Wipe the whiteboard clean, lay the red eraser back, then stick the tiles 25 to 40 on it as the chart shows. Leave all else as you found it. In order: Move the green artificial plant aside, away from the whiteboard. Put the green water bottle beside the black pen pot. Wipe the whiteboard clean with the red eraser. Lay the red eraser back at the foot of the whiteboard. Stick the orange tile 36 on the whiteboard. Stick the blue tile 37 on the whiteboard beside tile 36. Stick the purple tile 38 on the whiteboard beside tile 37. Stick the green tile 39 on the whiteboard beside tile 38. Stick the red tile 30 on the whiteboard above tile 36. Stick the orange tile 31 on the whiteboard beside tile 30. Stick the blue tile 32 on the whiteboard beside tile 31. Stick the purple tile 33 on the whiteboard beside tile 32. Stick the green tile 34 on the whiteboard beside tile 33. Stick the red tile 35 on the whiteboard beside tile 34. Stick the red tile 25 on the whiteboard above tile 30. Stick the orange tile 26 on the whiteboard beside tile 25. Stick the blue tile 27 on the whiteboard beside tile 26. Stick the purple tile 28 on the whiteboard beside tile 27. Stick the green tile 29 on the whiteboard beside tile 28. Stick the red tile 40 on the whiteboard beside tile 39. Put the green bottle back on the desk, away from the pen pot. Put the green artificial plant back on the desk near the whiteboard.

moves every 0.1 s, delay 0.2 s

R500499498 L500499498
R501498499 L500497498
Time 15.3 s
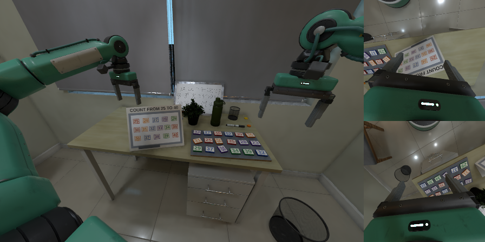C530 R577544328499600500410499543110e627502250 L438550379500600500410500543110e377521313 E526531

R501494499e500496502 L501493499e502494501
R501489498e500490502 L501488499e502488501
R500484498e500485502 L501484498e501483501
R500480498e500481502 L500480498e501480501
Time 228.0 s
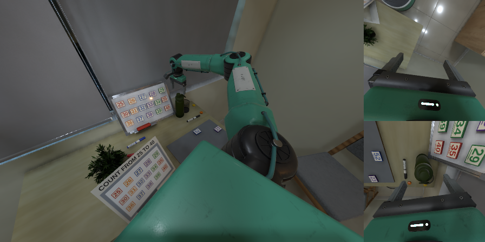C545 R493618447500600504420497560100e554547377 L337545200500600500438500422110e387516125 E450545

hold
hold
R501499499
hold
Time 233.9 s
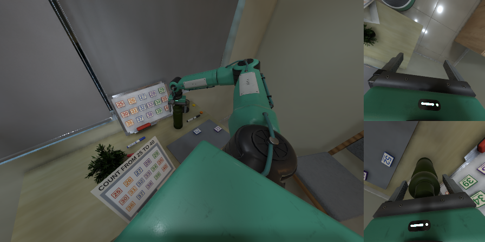C545 R491642415500600500400500509096e568552375 L337544200500600500438500422110e387516125 E450545

R500491499
R501487499
R501482500
R500469500
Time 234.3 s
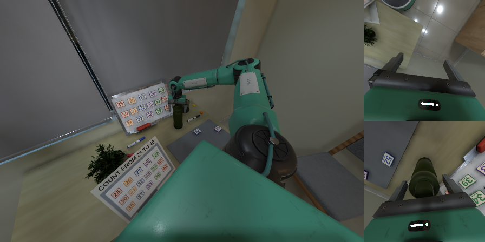C545 R491639415500600500400500509096e569551374 L337544200500600500438500422110e387516125 E450545

R499458498
R494452491
R486453483500500500460
R472468470500500500460e487489504
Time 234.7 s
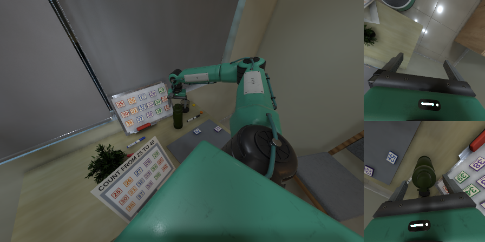C545 R491625414500600501400500509096e572549373 L337544200500600500438500422110e387516125 E450545

R461485460499500500460e477488507
R457494455499500500476e472490508
R456497454500500500500e466493509
R457498453e464491508
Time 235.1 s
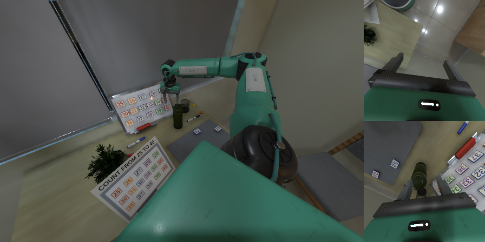C545 R477614400500600500400500509054e564544375 L337544200500600500438500422110e387516125 E450545

R458500453
R458500454
R456500454
R457501454e450494502
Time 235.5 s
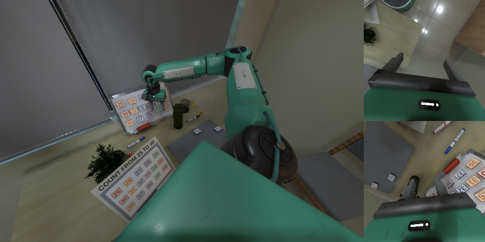C545 R459613380500600501400500509050e548541378 L337544200500600500438500422110e387516125 E450545

R457501454e448493499
R457502454e446494496
R457502454
R458502455
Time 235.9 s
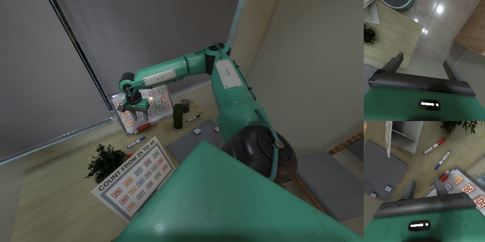C545 R440614359500600500400500509050e526538377 L337544200500600500438500422110e387516125 E450545

R458503455
R458504455e445500483
R458505455
R462506460
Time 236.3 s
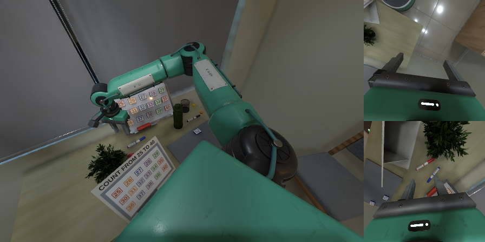C545 R421616339500600500400500509050e502538371 L337544200500600500438500422110e387516125 E450545

R469507467
R480507478
R490507488
R497505495
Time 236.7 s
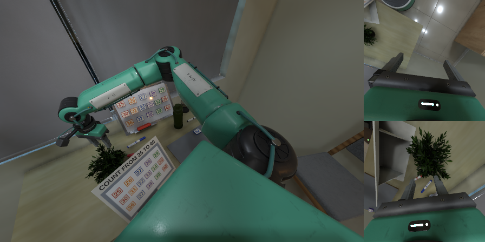C545 R406619322501600500400501509050e485540363 L337545200500600500438500422110e388516125 E450545

hold
hold
hold
hold
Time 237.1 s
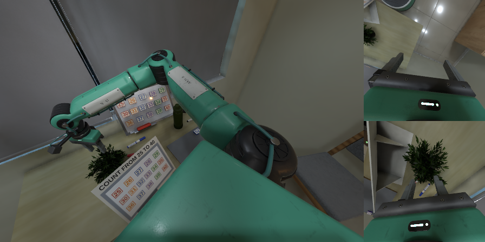C545 R404621320500600500400500509050e483541362 L337544200500600500438500422110e388516125 E450545

hold
R502498501
hold
R502499501
hold
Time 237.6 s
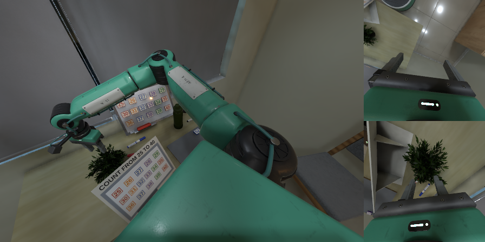C545 R404621320500600500400500509050e484541362 L337544200500600500438500422110e388516125 E450545

hold
R502504500
R502509499
R502518497500501500500
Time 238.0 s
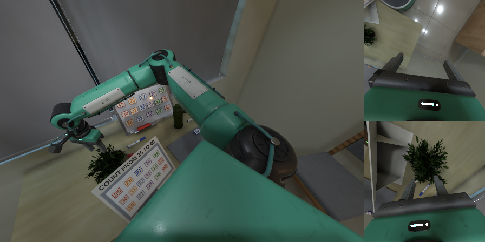C545 R404621321500600500400500509050e484542362 L337544200500600500438500422110e388516125 E450545

R502524496
R502527497
R501524498e494511497
R502518499
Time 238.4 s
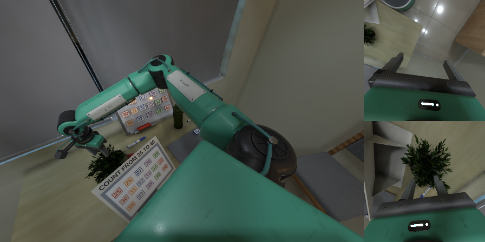C545 R404631319500600500400500510050e482547361 L337544200500600500438500422110e388516125 E450545

R501510500
R502504500
hold
hold
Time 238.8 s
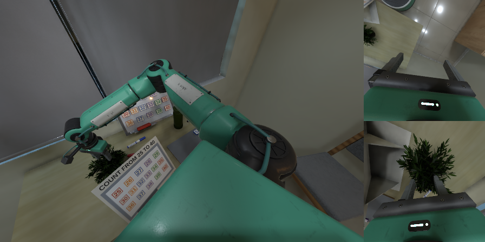C545 R404637319500600500400500510050e481549361 L337545200500600500438500422110e388516125 E450545

hold
R501501500
R501503499
R501504499
R501505499500500501500
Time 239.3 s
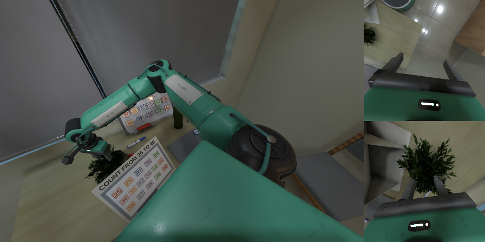C545 R404638319500600500400500510050e481550361 L337545200500600500438500422110e388516125 E450545

R501505500
R501505500
R501504500
R501504500
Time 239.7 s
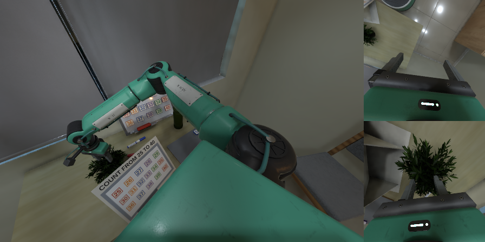C545 R404640319499600500400500510050e480551360 L337545200500600500438500422110e388516125 E450545

R501505500
R502505500
R502504500
hold
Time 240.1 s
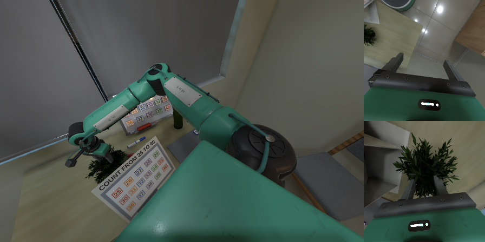C545 R404643319500600500400500510050e480553360 L337545200500600500438500422110e388516125 E450545

hold
R502500500500499500460
R502500500500499500460
R502501500500500499460
R502502500500500499490
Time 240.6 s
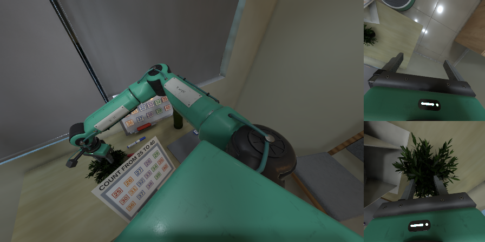C545 R404643319499600500400499509032e480553360 L337545200500600500438500422110e388516125 E450545

R502502499500500499490
R502502499500500499490
hold
hold
hold
